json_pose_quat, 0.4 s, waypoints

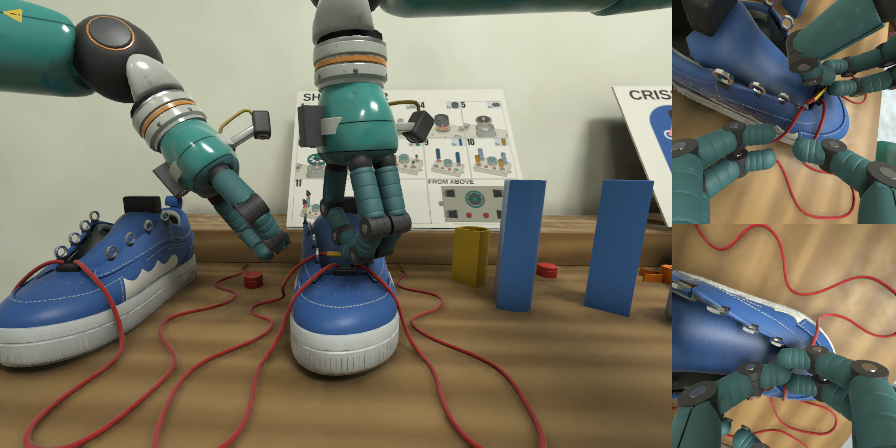R 456 -19 80, 7 -4 -100, -89 -45 -4, 0, tips 0 -3 129, 12 3 131, -12 8 130. L 475 56 79, -5 -63 -78, -92 -28 28, 12, tips 0 15 129, 12 -14 131, -12 -14 131. Base. Head 0 10. Camera 188 0 159, 98 0 -17, 0 -100 0
{"right": {"position": [0.456, -0.019, 0.080], "rotation": [0.000, 0.852, -0.523, 0.041], "gripper": 0.000, "thumb": [0.000, -0.003, 0.129], "index": [0.012, 0.003, 0.131], "middle": [-0.012, 0.008, 0.130]}, "left": {"position": [0.475, 0.056, 0.079], "rotation": [0.291, 0.782, -0.526, 0.166], "gripper": 0.012, "thumb": [0.000, 0.015, 0.129], "index": [0.012, -0.014, 0.131], "middle": [-0.012, -0.014, 0.131]}, "base": [0.000, 0.000, 0.000], "head": [0.000, 0.175]}

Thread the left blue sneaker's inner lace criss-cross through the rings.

{"right": {"position": [0.457, -0.028, 0.087], "rotation": [-0.018, 0.866, -0.497, 0.052], "thumb": [0.000, -0.001, 0.128], "index": [0.012, -0.001, 0.129], "middle": [-0.012, 0.007, 0.130]}, "left": {"position": [0.473, 0.050, 0.086], "rotation": [0.261, 0.800, -0.508, 0.184], "thumb": [0.000, 0.016, 0.129], "index": [0.012, -0.015, 0.131], "middle": [-0.012, -0.014, 0.130]}, "head": [0.002, 0.175]}
